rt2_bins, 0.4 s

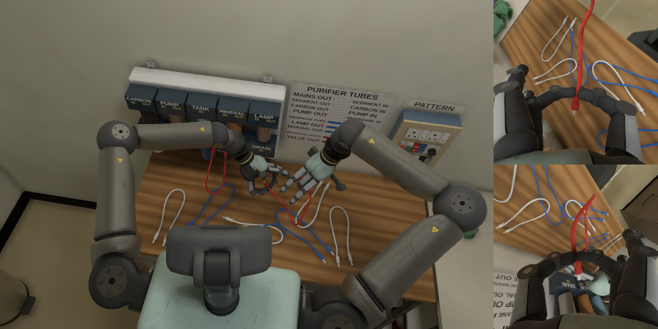R 497 -167 328, -9 31 -95, -72 63 28, 0, tips 0 -8 128, 23 77 145, 0 9 131, -23 77 146. L 527 -61 223, -17 -60 -78, -66 66 -36, 0, tips 0 11 128, 23 -78 145, 0 -6 130, -23 -78 145. Base. Camera -131 -68 1329, 56 8 -83, 16 -99 2

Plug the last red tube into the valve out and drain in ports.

0 135 120 110 136 128 77 255 128 128 128 128 128 128 128 128 128 128 128 128 130 168 140 173 110 95 255 128 129 129 128 128 128 128 128 129 128 128 128 128 128 128
